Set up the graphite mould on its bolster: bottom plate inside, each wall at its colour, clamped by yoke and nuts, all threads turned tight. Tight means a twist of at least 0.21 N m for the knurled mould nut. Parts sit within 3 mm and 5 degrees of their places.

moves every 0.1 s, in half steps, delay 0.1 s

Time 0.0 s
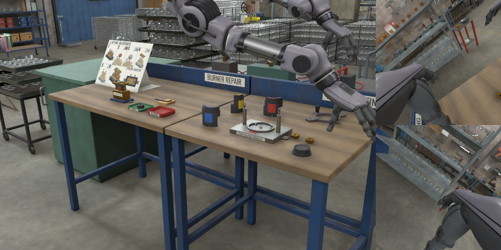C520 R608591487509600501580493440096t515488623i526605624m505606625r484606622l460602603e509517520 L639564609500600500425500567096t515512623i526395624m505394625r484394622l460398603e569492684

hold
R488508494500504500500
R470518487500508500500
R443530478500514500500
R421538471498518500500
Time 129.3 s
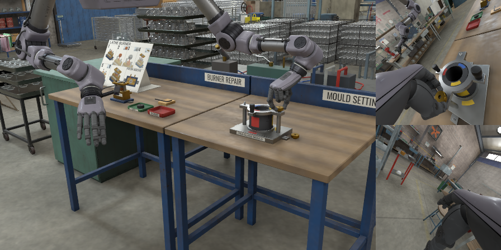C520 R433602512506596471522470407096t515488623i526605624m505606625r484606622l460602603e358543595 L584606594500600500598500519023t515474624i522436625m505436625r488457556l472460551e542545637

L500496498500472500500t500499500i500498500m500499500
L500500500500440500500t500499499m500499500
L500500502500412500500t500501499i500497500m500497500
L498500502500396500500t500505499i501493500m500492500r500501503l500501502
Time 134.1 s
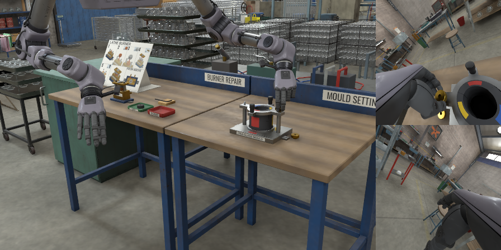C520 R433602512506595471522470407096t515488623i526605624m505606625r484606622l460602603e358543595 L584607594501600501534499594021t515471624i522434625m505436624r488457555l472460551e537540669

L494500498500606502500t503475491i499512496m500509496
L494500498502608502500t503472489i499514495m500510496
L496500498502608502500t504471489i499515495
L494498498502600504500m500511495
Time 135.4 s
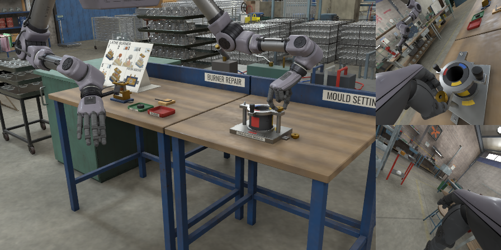C520 R433602512506595471522470407096t515488623i526605624m505606625r484606622l460602603e358543595 L584606593500600500598500522025t515475625i522434625m505436624r488457555l472460551e542545638

L498500502500440500500t500499499m500499500
L498502502500410500500t501501499i500497500m500497500
L496502504500396502500t501505499i501493500m500493500r500501503l500501502
L498500502500392500500t501505500m500492500r500501505l501502505
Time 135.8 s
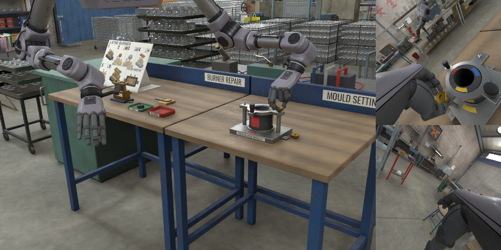C520 R433602512506596471522471407096t515488623i526605624m505606625r484606622l460602603e358543595 L584606594500600501572499569029t515476624i523430625m505433624r488458556l472460551e541543655

L498500500498392500500t500504501m500494501r500501506l501503506
L498500500498390500500t499501501i500500501r500501506l500501505
L498502500498392500500r500501505l500500504
L498502498498394498500i500501500r500501504
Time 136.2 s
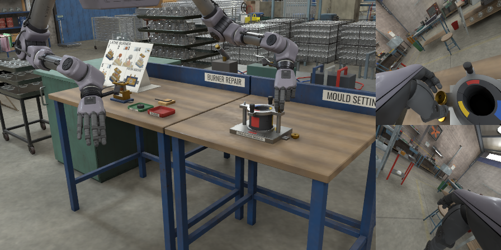C520 R433602512506596471522470407096t515488623i526605624m505606625r484606622l460602603e358543595 L584606594499600502505498600038t515480625i523427626m505427625r489459564l473462558e533540674

L498500498498390498500
L496500498498390498500
L498500498498392496500
L500500500500394496500
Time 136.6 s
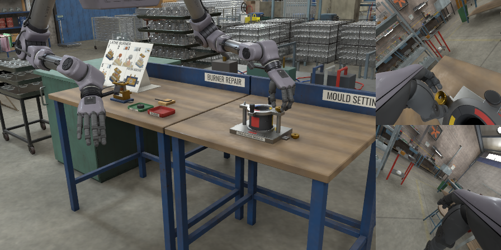C520 R433602512506595471522470407096t515488623i526605624m505606625r484606622l460602603e358543595 L583606594499600500435499576038t515480625i523427625m505427625r489460566l473462559e515549673

L500500500502390498500
L500500500502392498500
L500500498502390498500
L500500498502390498500
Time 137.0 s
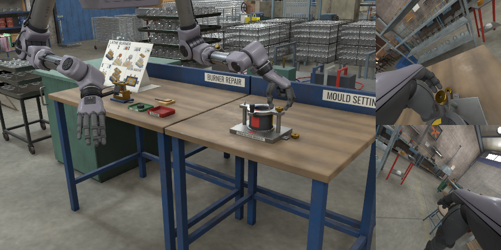C520 R433602512506595471522470407096t515488623i526605624m505606625r484606622l460602603e358543595 L584606594499600500401499510038t515480625i523427625m505427625r489460566l473462559e502559655

L500500498502390498500
L500500500502392498500
L498500500502392498500
L498498498502398500500
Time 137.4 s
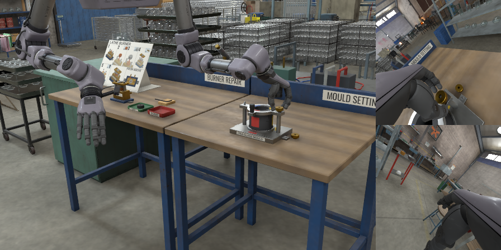C520 R433602512506595471522470407096t515488623i526605624m505606625r484606622l460602603e358543595 L584606594500600499421499439038t515480625i523427625m505427625r489460566l473462559e503561634

L498498498502432500500
L500498500
hold
hold
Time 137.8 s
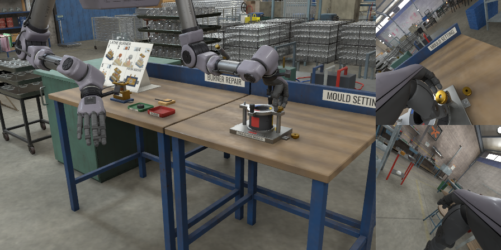C520 R433602512506596471522470407096t515488623i526605624m505606625r484606622l460602603e358543595 L583606594500600500442500418038t515480625i523427625m505427625r489460566l473462559e507560627

L500502498502500500500t500497500i500501500m500502500
L500504500502502500500t500494500i500504500m500505500
L500504500500504500500i499508500m500505500
L500502500500508500500t500495500i500504500m500505500
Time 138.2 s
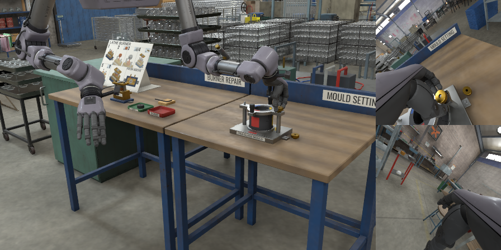C520 R433602512506595471522470407096t515488623i526605624m505606625r484606622l460602603e358543595 L583607594500600500441500419029t515475625i522431625m505431625r489460566l473462559e507560627

L500500500500516500500t500495500i500504500m500505500
L500500500500528500500t500495500i500499500m500505500
L500500500500558500500t502484495i499508498m500507497r500500499l500500499
L500500500500588500500t503469487i499517495m500513494r500500497l500500497
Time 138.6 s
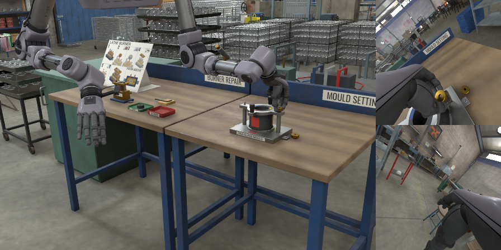C520 R433602512506596471522470407096t515488623i526605624m505606625r484606622l460602603e358543595 L584607594500600501425500434022t515471625i522432625m505435625r489460566l473462559e503561632

L500500500500604500500t504465484i498520493m500515492
L500500500500606500500t503471488i499517495m500513494r500500497
L502498500498606500500t504470487i498519494m500514494r500500497l500500498
L502498500498604500500l500500498
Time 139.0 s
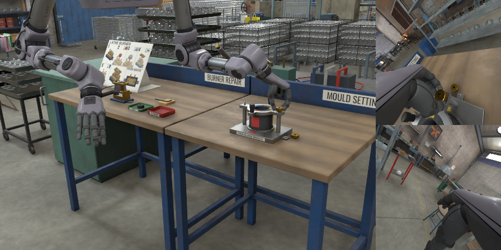C520 R433602512506596471522471407096t515488623i526605624m505606625r484606622l460602603e358543595 L583607594500600501400500503020t514469624i522433625m505436625r489460562l473462556e500559652

L500498498498606500500t505472488i499517495m500512495r500500497l500500498
L500498498498606502500t504475489i499515495m500511495r500499497l500499498
L500498498498606502500t504477491i499514496m500510496l500499498
L500500496500604502500t504478492i499513496m500509496r500499498l500499498
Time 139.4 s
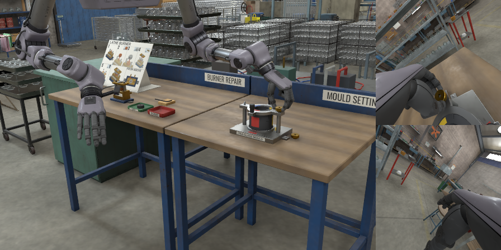C520 R433602512506596471522471407096t515488623i526605624m505606625r484606622l460602603e358543595 L584607594500600501430499571020t514470624i522434625m505436625r488459558l473461553e513550671

L498498496500604502500r500499498l500499498
L498498498498606502500t505476491i499513496m500509496
L498500498498606504500t505475491r500499499l500499499
L498498498500608504500
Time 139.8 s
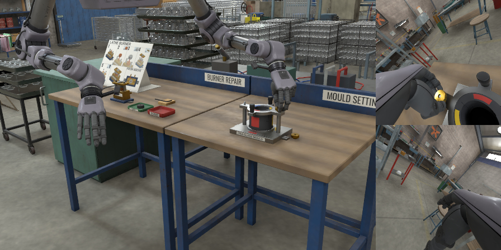C520 R433602512506596471522470407096t515488623i526605624m505606625r484606622l460602603e358543595 L584607594501600501496499600020t515470624i522434625m505436624r488458556l472460551e531541675

L496498496500608502500t504473489i499515495m500510495
L496498496500608502500t504472488i499516495m500511495
L496498498500608502500t504471488
L494498498500608502500t505470488
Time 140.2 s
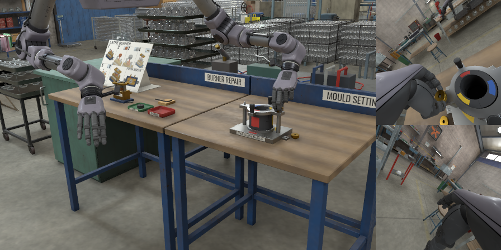C520 R433602512506595471522470407096t515488623i526605624m505606625r484606622l460602603e358543595 L584607594501600500566499575020t514470624i522434625m505436624r488457556l472460551e540543658

L494498498502608502500
L494498498502600502500t505471488
L494498498502566502500t505472489i499514495m500510496
Lt504473490i499514496m500509497
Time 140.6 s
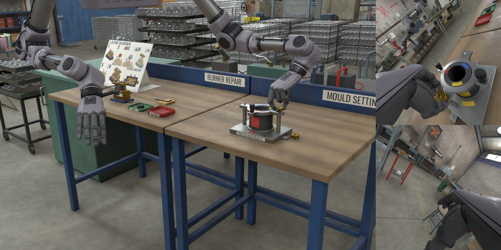C520 R433602512506595471522470407096t515488623i526605624m505606625r484606622l460602603e358543595 L584607594500600499598500520020t515471624i522434625m505437624r488457556l472460551e542545637

Lt503474490i499513496m500507497
Lt503475491i499512496m500506497
Lt502481494i499509497m500505498
L496496500t501493498i500503499m500502499
L496494500502494500500t501500500i500499500m500499500
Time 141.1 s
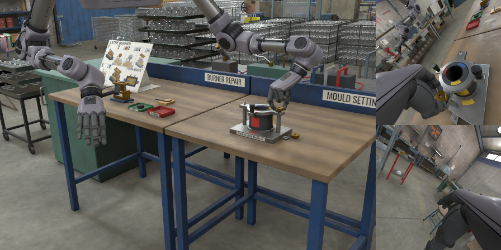C520 R433602512506595471522470407096t515488623i526605624m505606625r484606622l460602603e358543595 L584607594500600500598500518021t515472624i522435625m505437624r488457556l472460551e542545636

L496496500502484500500t500500499
L498498500502470500500t500499499i500498500
L498502502502442500500t500499499m500498500
L498502502500412500500t501501500i500497500m500496500
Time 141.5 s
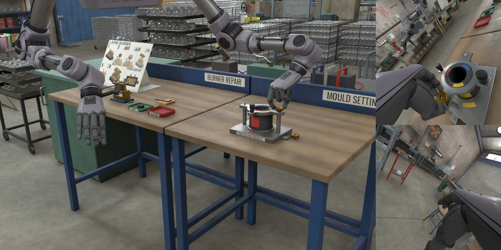C520 R433602512506595471522470407096t515488623i526605624m505606625r484606622l460602603e358543595 L584606593500600501592499539026t514475624i522433625m505436624r488457556l472460551e542545643

L498502504500396500500t501505500i501493500m500493500r500501503l500501502
L498502504500392500500t501506500m500493501r500502506l500502505
L498500500498392498500t500504500i500496500r500503507l501502506
L498500500498392498500t500501500i500500501r500501506l500501505
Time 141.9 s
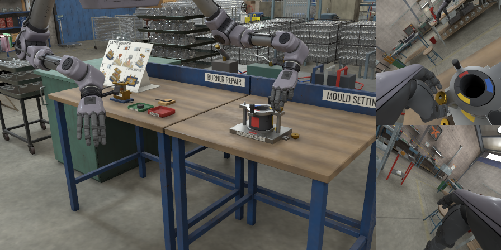C520 R433602512506596471522470407096t515488623i526605624m505606625r484606622l460602603e358543595 L584606594500600502541498591038t515480624i523426625m505428625r489460561l473462555e538541666

L498502500498390498500t500499500m500499500r500500504l500500504
L498502498498390498500i500501500l500500502
L498500498498394498500
L498498498498394498500r500500501
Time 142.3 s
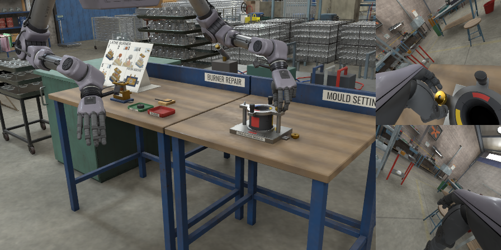C520 R433602512506596471522470407096t515488623i526605624m505606625r484606622l460602603e358543595 L584606594499600502467498594037t515480624i523428625m505428625r489460565l473462559e525543676

L500500500498392496500
L498500500500392496500
L500500498500392496500
L500498498500392496500
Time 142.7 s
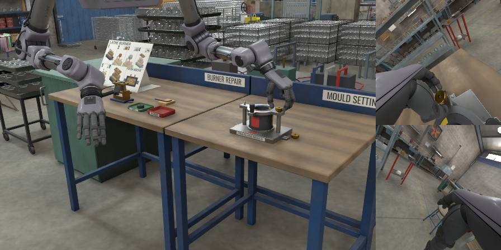C520 R433602512506595471522470407096t515488623i526605624m505606625r484606622l460602603e358543595 L583606594499600500411499546037t515480624i523428625m505427625r489460566l473462559e507555665

L500498498502392496500
L500500500502392498500
L500500498502390498500
L500498498502392498500
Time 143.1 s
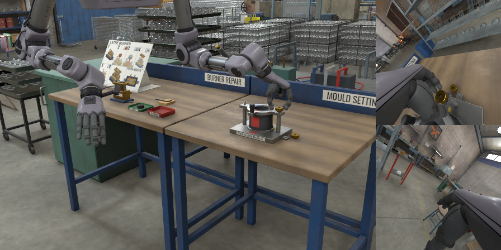C520 R433602512506595471522470407096t515488623i526605624m505606625r484606622l460602603e358543595 L583606594499600500404499472037t515480624i523427625m505427625r489460566l473462559e500561644

L500498500502392498500
L500498500502400498500
L500498500502434500500
L500498500502472500500
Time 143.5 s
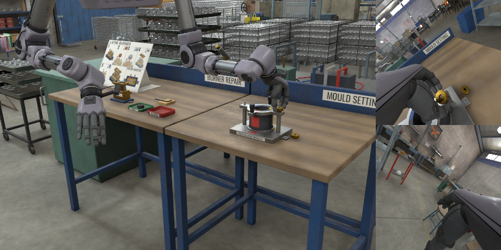C520 R433602512506595471522470407096t515488623i526605624m505606625r484606622l460602603e358543595 L584606593500600499440500420037t515480624i523427625m505427625r489460566l473462559e507560627

L498500502
L498500500502500500500
hold
hold
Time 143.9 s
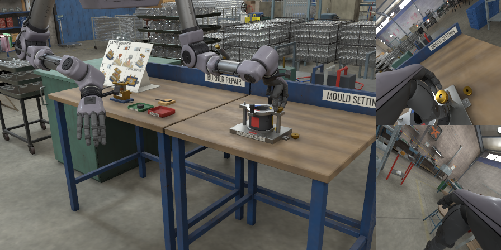C520 R433602512506595471522470407096t515488623i526605624m505606625r484606622l460602603e358543595 L583606594500600500442500418037t515480624i523427625m505427625r489460566l473462559e507560626

L500504502t500499500i500501500m500501500
L502506502500502500500t500495500i500505500m500505500
L500504500500504500500t500492500i499508500m500508500
L500502500500508500500t500491500i500504500m500505500
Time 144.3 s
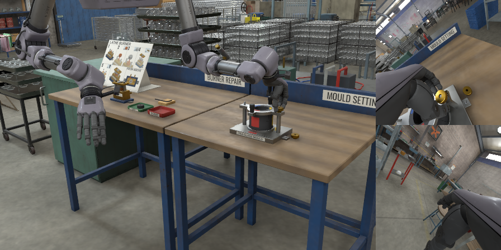C520 R433602512506596471522470407096t515488623i526605624m505606625r484606622l460602603e358543595 L584607594500600501441500419029t515475624i522432625m505432625r489460566l473462559e507560627

L500500500500516500500t500497500i500505500m500505500
L500500500500530500500i500499500
L500500500500558500500t501486496i499509498m500507498r500500499l500500499
L500502500498588500500t503470488i499517494m500513493r500500497l500500497
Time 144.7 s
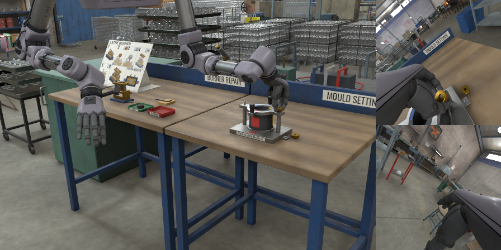C520 R433602512506596471522470407096t515488623i526605624m505606625r484606622l460602603e358543595 L584607594500600501424500435023t515472624i522432626m505436625r489460566l473462559e503561632

L500500500498602500500t503470488m500513494
L500500500500604500500t504468486i498519493m500515493r500500497
L500498498500606500500t505464483i498521492m500516492r500500497l500500498
L500498498498606500500t506462482i498522492m500517492l500500498
